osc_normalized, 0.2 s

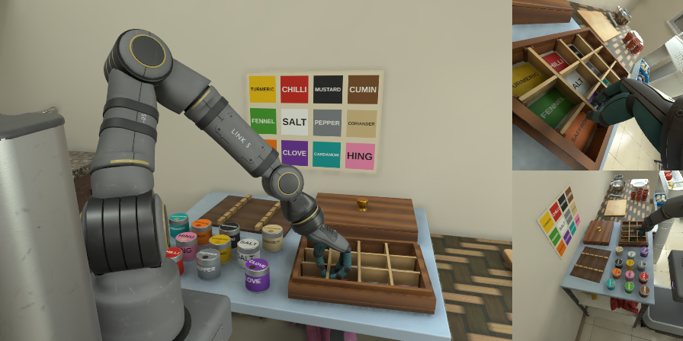R 346 -239 36, 5 11 -99, 11 -99 -10, 3, tips 13 30 105, 19 46 104, 3 46 102. Base. Camera -365 -323 478, 91 29 -30, 30 -95 -3

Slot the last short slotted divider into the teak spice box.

[0.001, -0.003, 0.002, 0.000, 0.000, 0.000, 0.82, 0.000, -0.021, 0.002, 0.000, 0.012, 0.001, 0.000, 0.015, 0.001, 0.000, 0.000, 0.000]
